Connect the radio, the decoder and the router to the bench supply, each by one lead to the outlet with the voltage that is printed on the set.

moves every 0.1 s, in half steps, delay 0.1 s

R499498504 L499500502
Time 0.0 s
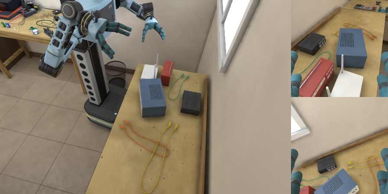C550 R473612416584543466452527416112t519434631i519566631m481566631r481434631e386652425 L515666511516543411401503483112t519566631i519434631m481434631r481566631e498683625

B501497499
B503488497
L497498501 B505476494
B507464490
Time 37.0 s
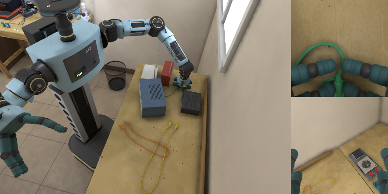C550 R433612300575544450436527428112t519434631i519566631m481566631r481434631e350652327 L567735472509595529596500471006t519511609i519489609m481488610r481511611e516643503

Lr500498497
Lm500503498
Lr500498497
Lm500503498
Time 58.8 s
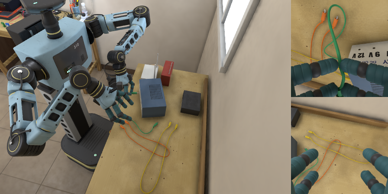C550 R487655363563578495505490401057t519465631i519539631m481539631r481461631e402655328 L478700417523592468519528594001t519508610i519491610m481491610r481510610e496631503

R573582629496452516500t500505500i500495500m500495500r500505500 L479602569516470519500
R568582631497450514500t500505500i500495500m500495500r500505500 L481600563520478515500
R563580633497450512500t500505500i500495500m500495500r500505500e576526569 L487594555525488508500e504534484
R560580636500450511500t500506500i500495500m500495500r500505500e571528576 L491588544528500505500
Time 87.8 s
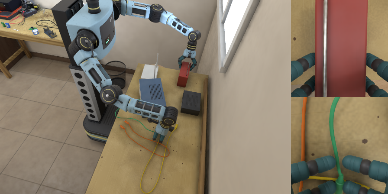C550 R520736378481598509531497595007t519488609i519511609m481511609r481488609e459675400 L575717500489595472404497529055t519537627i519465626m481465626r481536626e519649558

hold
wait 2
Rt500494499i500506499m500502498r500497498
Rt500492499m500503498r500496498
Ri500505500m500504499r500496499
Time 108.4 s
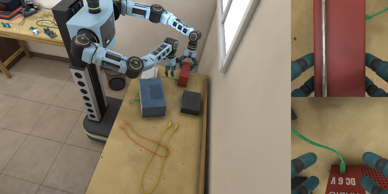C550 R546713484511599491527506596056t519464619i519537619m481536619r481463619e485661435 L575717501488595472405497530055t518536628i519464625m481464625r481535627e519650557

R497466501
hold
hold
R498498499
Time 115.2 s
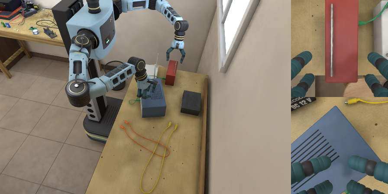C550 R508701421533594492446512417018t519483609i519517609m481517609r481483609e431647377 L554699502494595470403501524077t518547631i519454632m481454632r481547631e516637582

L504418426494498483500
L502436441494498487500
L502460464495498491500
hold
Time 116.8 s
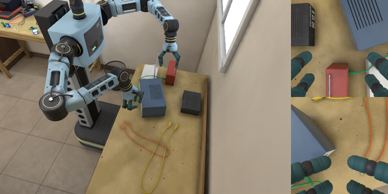C550 R485701398533594491444512418018t519483609i519517609m481517609r481483609e407647357 L534684465503594466404512525077t518547631i519454632m481454632r481547631e499632553

B487478497
hold
hold
hold
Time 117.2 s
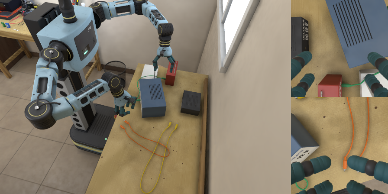C550 R481701394533594491443512419018t519483609i519517609m481517609r481483609e403647353 L530685461503594466404512525077t518547631i519454632m481454632r481547631e495632549

hold
hold
hold
hold
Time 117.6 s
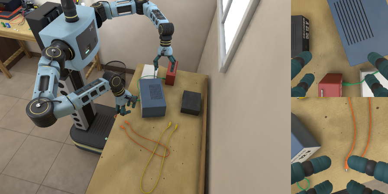C550 R481701394533594491443512419018t519483609i519517609m481517609r481483609e402647353 L530685461503594466404512525077t518547631i519454632m481454632r481547631e495632549

L501500503
hold
hold
hold
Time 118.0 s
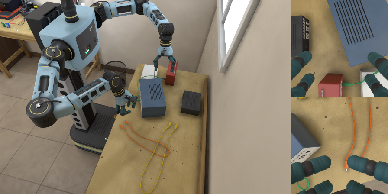C550 R481701394533594491443512419018t519483609i519517609m481517609r481483609e402647352 L531685461503594466404512525077t518547631i519454632m481454632r481547631e495632548

R496522500503500510500
R496550499505502519500
R496586499510504534500
R496612499513506542500
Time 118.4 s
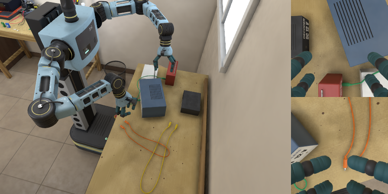C550 R480709394521598494441508420018t519483609i519517609m481517609r481483609e405649353 L531685461503594466404512525077t518547631i519454632m481454632r481547631e495632548

R494622498513506542500
R494620498511504537500
R492602499507502525500
R493578501
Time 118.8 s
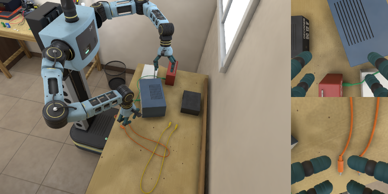C550 R480727393502600500438501421018t519483609i519517609m481517609r481483609e413656357 L531685461503594466404512525077t518547631i519454632m481454632r481547631e495632548

R495548502500500504500
hold
hold
hold
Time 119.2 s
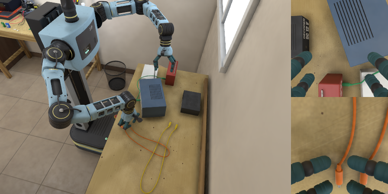C550 R479733393500600500438500421018t519483609i519517609m481517609r481483609e414659358 L531685461503594466404512525077t518547631i519454632m481454632r481547631e495632549

hold
R497506501500508500500
R496514500500516500500
R494522500500524500500
R494524500500524500500
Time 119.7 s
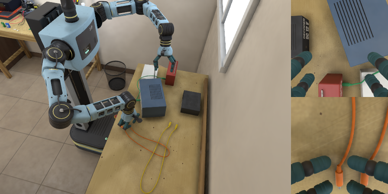C550 R479735393500600500433500426018t519483609i519517609m481517609r481483609e414659358 L531685461503594466404512525077t518547631i519454632m481454632r481547631e495632548

R496524500500518500500
R497524501
R497518501
hold
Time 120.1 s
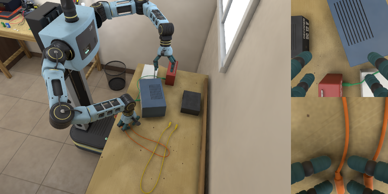C550 R478739393500600500428500431018t519483609i519517609m481517609r481483609e414661358 L531685461503594466404512525077t518547631i519454632m481454632r481547631e495632548

hold
R497502501500502500500
hold
hold
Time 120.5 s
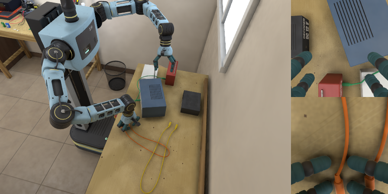C550 R478739393500600500427500432017t519483609i519517609m481517609r481483609e414661358 L531685461503594466404512525077t518547631i519454632m481454632r481547631e495632548

hold
Rt500505500i500495500m500495500r500505500
hold
Rt500505500
Rt500504497i500493496m500493496r500507496
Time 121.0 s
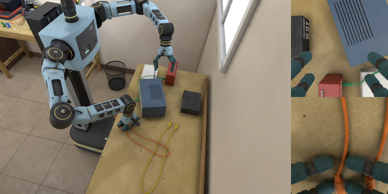C550 R478739393500600500427500432009t519487609i519513609m481513609r481487609e414661358 L531685461503594466404512525077t518547631i519454632m481454632r481547631e495632548

Rt500508494i500487491m500487491r500513491
Rt500508494i500487490m500486490r500514490
Rt500497504i500504504m500500502r500500502
Ri500506505m500501502
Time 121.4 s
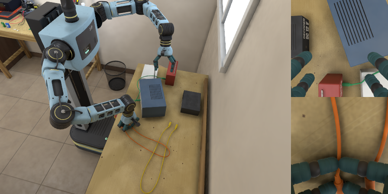C550 R478739393500600500427500432000t519492606i519507606m481511608r481489608e414661358 L531685461503594466404512525077t518547631i519454632m481454632r481547631e495632548

Rt500495505i500507505
Rt500498502m500500501
Rt500499501i500502501
Rt500499500
R499500502m500499500
R499498502
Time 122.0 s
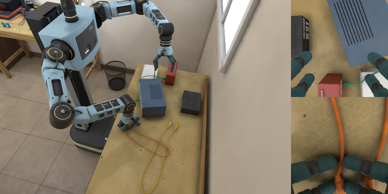C550 R478739393500600500427500432007t519488609i519512609m481512609r481488609e414661358 L531685461503594466404512525077t518547631i519454632m481454632r481547631e495632548

R499492502m500498500
R500486500501498498500t500501500r500502500
R501482496501486498500i500499500
R502482490501472496500i500499499m500498499
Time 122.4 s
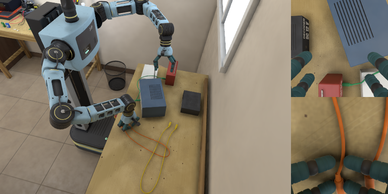C550 R479737393500600501428501430008t519489609i519513610m481512610r481488610e414660358 L531685461503594466404512525077t518547631i519454632m481454632r481547631e495632548

R505484483502454494500r500502498
R508486475503440493500
R510488474504428491500m500497498
R511490472504424491500r500502498
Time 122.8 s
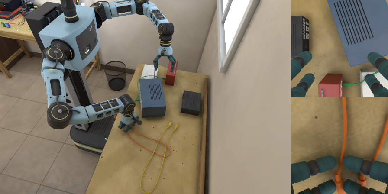C550 R480735390503600502447503415007t519489609i519512609m481512610r481488610e412658357 L531685461503594466404512525077t518547631i519454632m481454632r481547631e495632548

R509492473504424489500r500503498
R508494475503426488500m500497498
R506496474501426487500e490486494
R504498474501428487500m500497497e491486494
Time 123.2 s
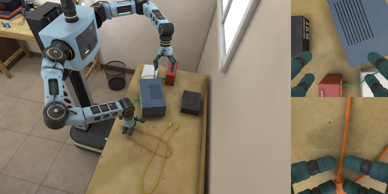C550 R482734385507600507492507401007t519489609i519512609m481512610r481488609e409656356 L531685461503594466404512525077t518547631i519454632m481454632r481547631e495632548

R503498475499428487500
R502498475499430487500
R501498477499432487500
R499500476498436488500
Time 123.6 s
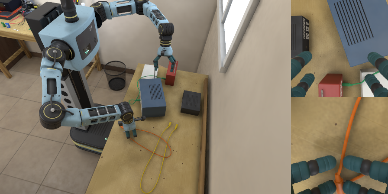C550 R482734381511599510532506405007t519489609i519512609m481511609r481488609e407654355 L531685461503594466404512525077t518547631i519454632m481454632r481547631e495632548

R499504476497450490500r500504498
R500508478499464493500
R500506485
R499504491
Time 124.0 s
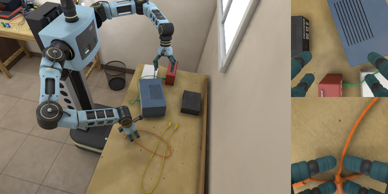C550 R483735378513598512554503416007t519489609i519512609m481512609r481488609e405654354 L531685461503594466404512525077t518547631i519454632m481454632r481547631e495632548

hold
hold
Rr500503497
hold
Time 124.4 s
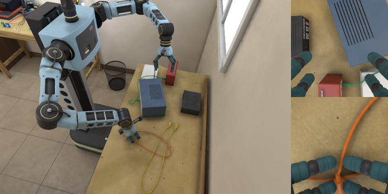C550 R483735377513598512555503416007t519489609i519512609m481512609r481489609e405654354 L531685461503594466404512525077t518547631i519454632m481454632r481547631e495632548

R499498502497500501500
R497500501494500504500m500496498
R497504501493500506500r500504498
R497508501
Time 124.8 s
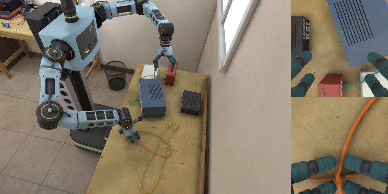C550 R482736377511599510555502416007t519489609i519512609m481512609r481489609e406654354 L531685461503594466404512525077t518547631i519454632m481454632r481547631e495632548

R497508501
hold
hold
R499500502r500504498
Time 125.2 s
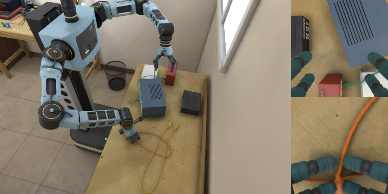C550 R482737377510599509554502416007t519489609i519512609m481512609r481489609e407655355 L531685461503594466404512525077t518547631i519454632m481454632r481547631e495632548

hold
hold
hold
Rt500498500i500502500m500498498r500501498
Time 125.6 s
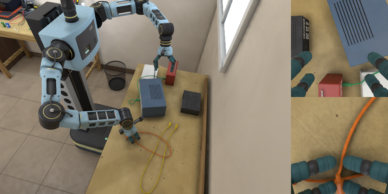C550 R482737377510599509554502416007t519489609i519512609m481512609r481489609e407655355 L531685461503594466404512525077t518547631i519454632m481454632r481547631e495632548

Rt500494500i500505500m500503499r500497499
Ri500505500m500504499r500496499
Rm500504499r500496499
Rm500503500r500497500
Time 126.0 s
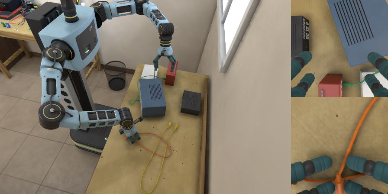C550 R482737377510599509554502416017t519483609i519516609m481515608r481485608e407655355 L531685461503594466404512525077t518547631i519454632m481454632r481547631e495632548

Rm500502501r500498501
hold
hold
hold
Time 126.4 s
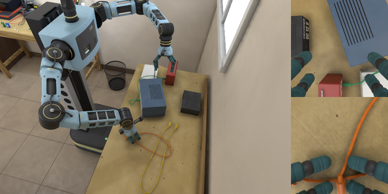C550 R482737377510599509554502416018t519483609i519517609m481517609r481483609e407655355 L531685461503594466404512525077t518547631i519454632m481454632r481547631e495632548

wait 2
R503496503496506505500
R507494505492512510500
R515496506488518514500
R519500507484522517500
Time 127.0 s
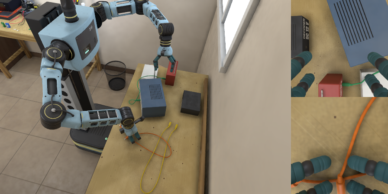C550 R483737377507600506550502413018t519483609i519517609m481517609r481483609e410656356 L531685461503594466404512525077t518547631i519454632m481454632r481547631e495632548

R515504506488518514500
R509506506
hold
R497502501
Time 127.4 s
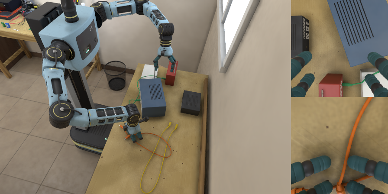C550 R485738378500600500543500410018t519483609i519517609m481517609r481483609e415657357 L531685461503594466404512525077t518547631i519454632m481454632r481547631e495632548

hold
hold
hold
hold
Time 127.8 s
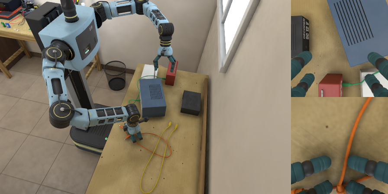C550 R485738378500600500543500410018t519483609i519517609m481517609r481483609e415657358 L531685461503594466404512525077t518547631i519454632m481454632r481547631e495632549

hold
Rt500505500i500495500m500495500r500505500
hold
R500500500t500505500i500495500m500495500r500505500
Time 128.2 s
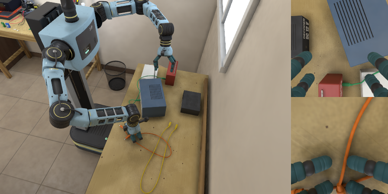C550 R485738378500600500543500410011t519487609i519514609m481514609r481486609e415657357 L531685461503594466404512525077t518547631i519454632m481454632r481547631e495632549

Rt500505500i500495500m500495500r500505500
Rt500505500i500495500m500495500r500505500
Rt500505500i500495500m500499500r500499500
Rt500505500i500495500m500501500r500499500
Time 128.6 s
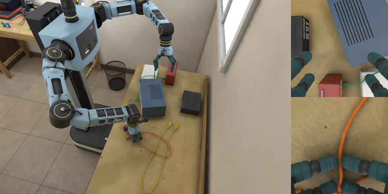C550 R485738377500600500543500410001t519492610i519509610m481510610r481490610e415657358 L531685461503594466404512525077t518547631i519454632m481454632r481547631e495632549

Rt500506499i500494499
Rt500506499i500494499
Rt500502497i500497497m500497498r500503498
Rt500503496i500495495m500495497r500505497
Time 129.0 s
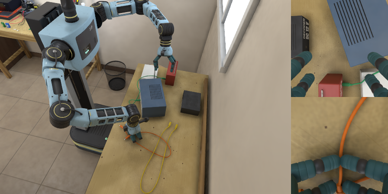C550 R485738377500600500543500410000t519494611i519508611m481510609r481489609e415657358 L531685461503594466404512525077t518547631i519454632m481454632r481547631e495632549

Rm500495498r500505498
hold
Ri500495497
Rr500503498
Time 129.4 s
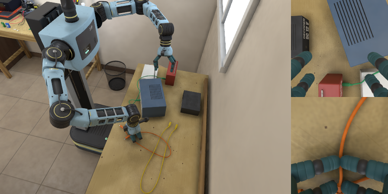C550 R485738377500600500543500410000t519494610i519508610m481509609r481490609e415657358 L531685461503594466404512525077t518547631i519454632m481454632r481547631e495632549

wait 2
R497494501
R497486501t500503498
R499470502
R499460502
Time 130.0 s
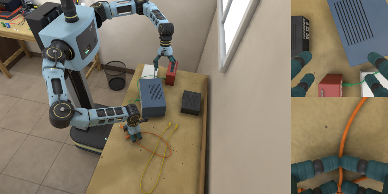C550 R485737377500600500543500410000t519494610i519508610m481509609r481490609e415657357 L531685461503594466404512525077t518547631i519454632m481454632r481547631e495632549

R499464502
hold
hold
hold
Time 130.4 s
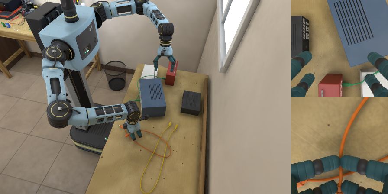C550 R485732377500600500543500410000t519494610i519508610m481509609r481490609e414655357 L531685461503594466404512525077t518547631i519454632m481454632r481547631e495632549

Rm500497498
hold
R499496504500506500500 Lt500494495i500503497m500504497r500495496
R498492506499516497500
R499486508498528495500 Lt500493491i500505494m500505493r500493491
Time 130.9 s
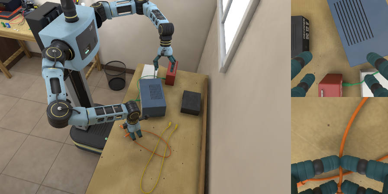C550 R485732378501600500540500409000t519494610i519508610m481509609r481490609e414655357 L531685461503594466404512525070t518542627i519456630m481457630r481543629e495632549

R499480508497538490500 Lt500495492i500506491m500505491r500494491
R500476511496546488500i500496498r500502499 Lt500495492i500505491m500505491r500494492
R500472511497550486500 Lt500494493i500505492m500505492r500494493
R499472513498550484500 Lt500493494i500506493m500506493r500493494
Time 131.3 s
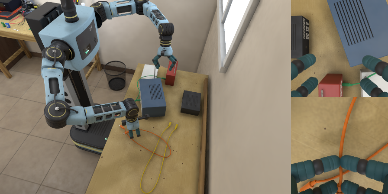C550 R486728379506600498518497402000t519494610i519508610m481509609r481490609e412654356 L531685461503594466404512525056t518535617i519463620m481463620r481536619e495632549

R497472512500552485500 Lt500493495i500507494m500507494r500493494
R497474512502552486500 Lt500495496i500507494m500507494r500494495
R497474512502552486500 Lt500497497i500506495m500506495r500496496
R496474511502552484500 Lt500497497i500504496r500497497
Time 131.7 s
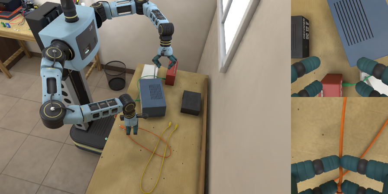C550 R486724381515599494485497401000t519494610i519508610m481509609r481490609e409653355 L531685461503594466404512525039t518527611i519472613m481472612r481528612e495632548

R496474511504550484500 Lt500497498i500503497m500503497r500498497
R493476512506552485500 Lt500497499i500503498m500503498r500498498
R493478512506552485500 Lt500496499i500503498m500503498r500497498
R491482516508552486500 Lt500496500i500503499m500503499r500496499
